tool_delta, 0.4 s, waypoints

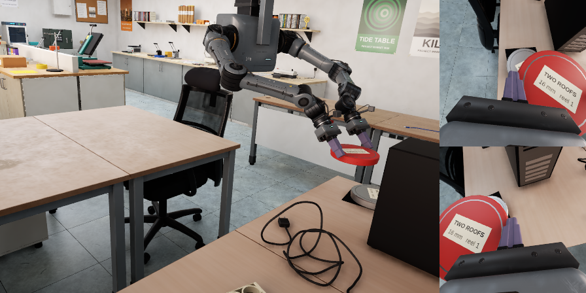R 494 419 1240, 44 71 -55, -78 0 -62, 0. L 656 418 1359, 41 71 -57, -81 -1 -59, 0. Base. Camera 607, 2 32 95, 100 -6 0

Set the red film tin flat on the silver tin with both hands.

R473491528503501501500 L472510527497500500501
